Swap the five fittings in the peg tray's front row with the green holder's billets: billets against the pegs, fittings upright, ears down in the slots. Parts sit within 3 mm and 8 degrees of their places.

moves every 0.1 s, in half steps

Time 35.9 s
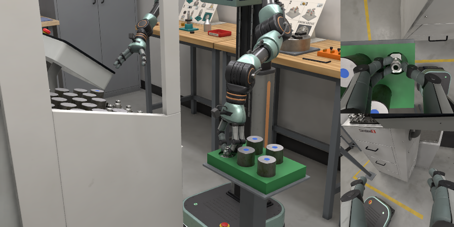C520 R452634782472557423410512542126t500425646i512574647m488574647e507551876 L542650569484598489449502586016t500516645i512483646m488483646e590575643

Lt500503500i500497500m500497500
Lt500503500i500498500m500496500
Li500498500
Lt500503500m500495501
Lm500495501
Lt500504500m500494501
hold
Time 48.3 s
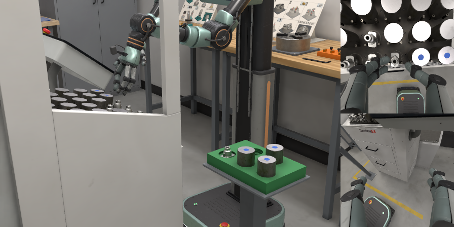C520 R452634782472557423410512542126t500425646i512574647m488574647e507551876 L456618631463590477451502587033t500525645i512477646m488474647e544584684

Lt500501500i500499500m500503500
hold
Li500497501
hold
hold
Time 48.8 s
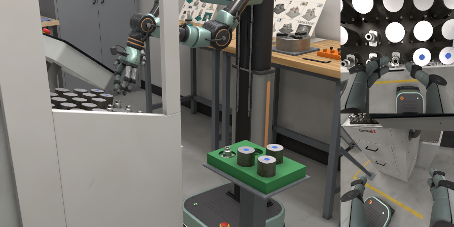C520 R452634782472557423410512542126t500425646i512574647m488574647e507551876 L456618631463590477450502587033t500526645i512476647m488476646e545584683

L503498497
L503500497
L503500497
hold
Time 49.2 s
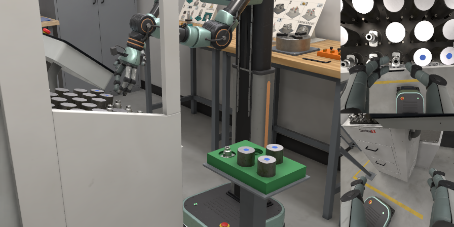C520 R452634782472557423410512542126t500425646i512574647m488574647e507551876 L456619630463590477450502587033t500526645i512475647m488476646e545584683

hold
L501514496
L498530492
L494544494
L492548494t500497500i500504500m500504500
